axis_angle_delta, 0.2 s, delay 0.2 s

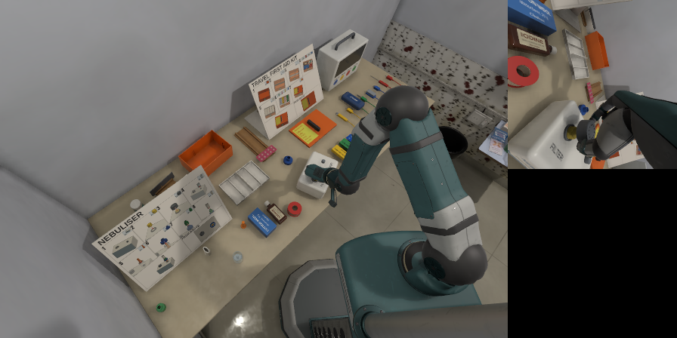R 481 146 932, 41 -29 -86, 57 82 0, 19, tips 15 22 124, 16 67 125, 7 44 63. Base. Camera -32 446 1904, 50 -4 -87, -8 -100 1

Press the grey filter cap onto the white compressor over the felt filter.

position: 0.0 -0.3 -0.9; rotation: -0.90 -0.14 -0.41 0.2; gripper: 0.4; thumb: 0.2 1.8 -0.4; index: 0.2 -1.7 -0.5; middle: 0.0 0.0 0.0
base: 0.0 0.0 0.0
